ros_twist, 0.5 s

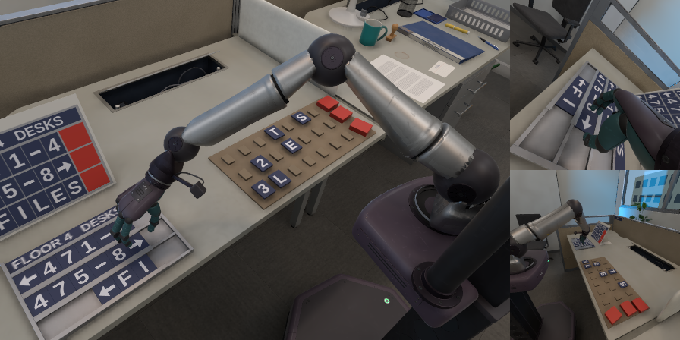R 378 581 46, -3 12 -99, -22 97 12, 46, tips 16 17 124, 24 78 125, 7 78 125, -10 42 59, -22 41 53. Base. Camera -141 657 794, 56 -41 -72, -49 -86 10

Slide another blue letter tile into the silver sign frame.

twist: {linear: {x: 0.016, y: -0.221, z: 0.026}, angular: {x: -0.16, y: -0.03, z: -0.02}}
gripper: {position: 0.047}
thumb: {thumb_x: 0.000, thumb_y: 0.000, thumb_z: 0.000}
index: {index_x: 0.000, index_y: 0.000, index_z: 0.000}
middle: {middle_x: 0.000, middle_y: 0.000, middle_z: 0.000}
ring: {ring_x: 0.000, ring_y: 0.000, ring_z: 0.008}
little: {little_x: 0.000, little_y: 0.000, little_z: 0.004}
cmd_vel: {linear: {x: 0.000, y: 0.000}, angular: {z: 0.000}}
